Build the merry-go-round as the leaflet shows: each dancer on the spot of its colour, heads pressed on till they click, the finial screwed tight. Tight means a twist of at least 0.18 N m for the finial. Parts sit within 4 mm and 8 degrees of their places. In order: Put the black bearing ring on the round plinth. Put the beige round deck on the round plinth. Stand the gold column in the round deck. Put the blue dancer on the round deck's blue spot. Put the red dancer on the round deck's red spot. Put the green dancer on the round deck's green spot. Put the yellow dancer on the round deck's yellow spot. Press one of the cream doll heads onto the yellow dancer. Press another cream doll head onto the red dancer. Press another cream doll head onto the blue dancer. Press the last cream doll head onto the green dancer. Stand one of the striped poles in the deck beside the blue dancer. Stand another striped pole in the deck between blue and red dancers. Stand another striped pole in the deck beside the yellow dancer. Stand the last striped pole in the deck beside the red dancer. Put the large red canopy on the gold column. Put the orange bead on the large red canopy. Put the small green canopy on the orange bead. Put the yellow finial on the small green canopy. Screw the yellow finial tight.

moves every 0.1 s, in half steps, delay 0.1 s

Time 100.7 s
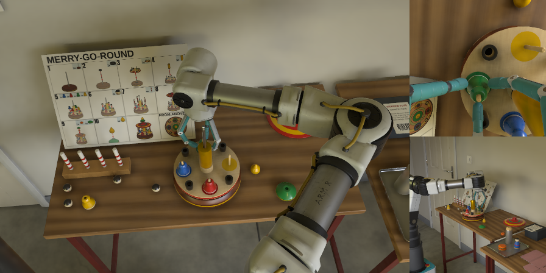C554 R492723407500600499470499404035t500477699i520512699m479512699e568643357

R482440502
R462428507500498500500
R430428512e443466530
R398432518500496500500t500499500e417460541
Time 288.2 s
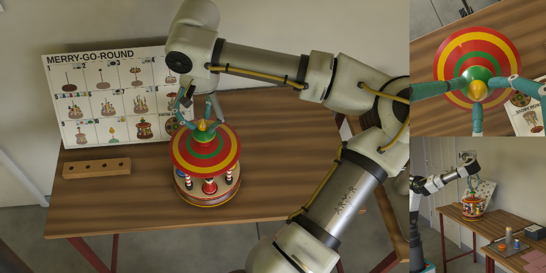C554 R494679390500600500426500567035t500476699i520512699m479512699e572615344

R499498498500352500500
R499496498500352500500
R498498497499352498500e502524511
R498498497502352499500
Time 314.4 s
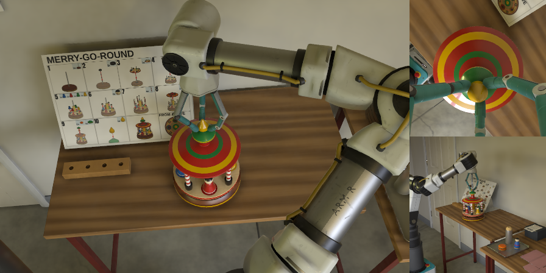C554 R494680390500600500589500546022t500482698i517505698m487512699e570605339

Rt500499500i501501500m498500500
Rt500499500i501502500m498500500
Rt500494500i505504500m493502500
Rt500487500i509508500m488504500
R499494498t500483501i513510501m485506501
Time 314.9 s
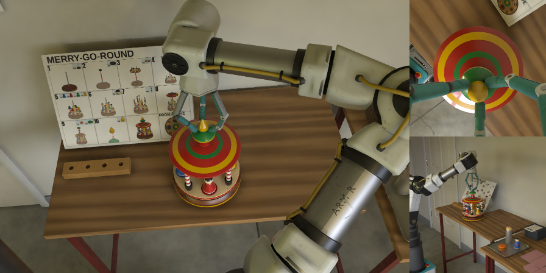C554 R494680390500600500589500545030t500478698i520508699m483513699e570605339

R499480498t500482501i514511501m484507501
R498464497t500483501i515510500m484508500
R498442492t500483501i515509500m485508500
R499426484t500489500i511507500m489506500
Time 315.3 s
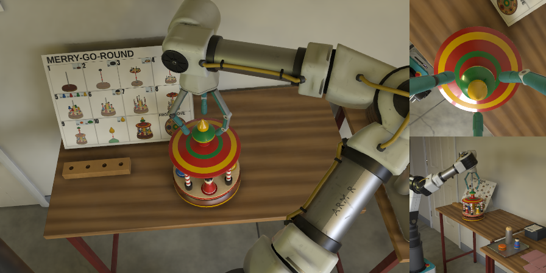C554 R494678390500600500589500545075t500455699i537521700m463522700e570604339

R501416464
R505414439e512472462
R505420412502500499500i501500500
R507430393
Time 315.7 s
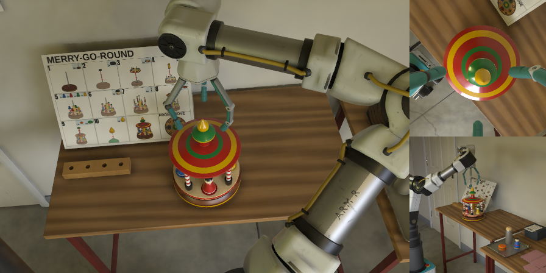C554 R494666386500600500589500545099t500444699i548528700m452528700e570600335

R508448387e539504460
R508464394e538516470
R505486417
R504500441
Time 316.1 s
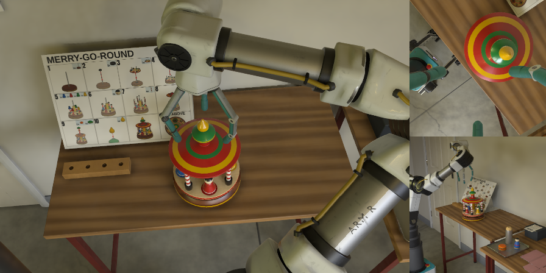C554 R495657370500600501589499545099t500444699i548528700m452528700e575599328

R502506466
hold
hold
hold
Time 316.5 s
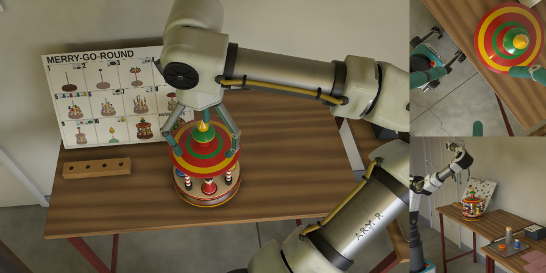C554 R496657363500600501589500545099t500444699i548528700m452528700e578600326

hold
hold
hold
hold
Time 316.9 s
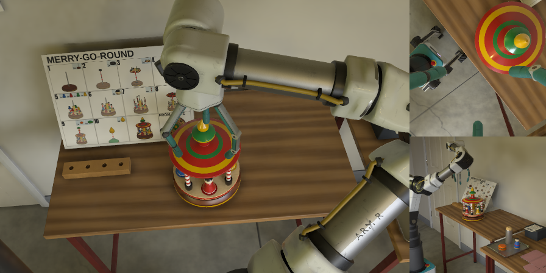C554 R496658362500600500589500545099t500444699i548528700m452528700e578600326

hold
hold
hold
hold
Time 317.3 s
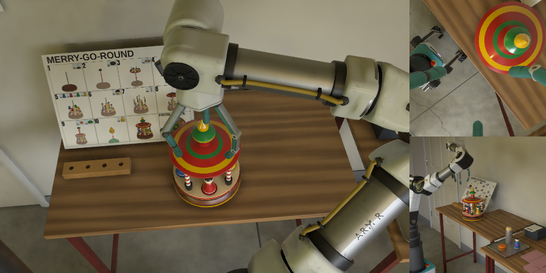C554 R496658362500600500589500545099t500444699i548528700m452528700e578600326

done
